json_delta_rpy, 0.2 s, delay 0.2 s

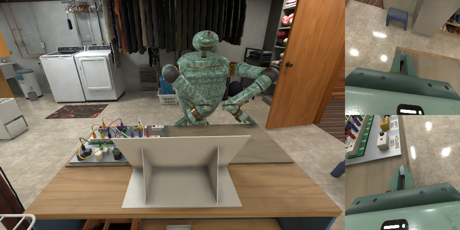R 378 -232 27, -5 -81 -58, -100 7 0, 12. L 439 249 27, 12 81 -57, 99 -14 0, 12. Base. Camera 1289 -354 537, -90 9 -43, 12 99 -3

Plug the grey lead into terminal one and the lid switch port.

{"right": {"position": {"x": 3.9, "y": 0.4, "z": 22.4}, "rotation": {"roll": 3.4, "pitch": -0.3, "yaw": 0.1}, "grip": 0.00}, "left": {"position": {"x": 1.2, "y": -8.7, "z": 22.2}, "rotation": {"roll": -3.4, "pitch": -0.6, "yaw": 1.0}, "grip": 0.00}}
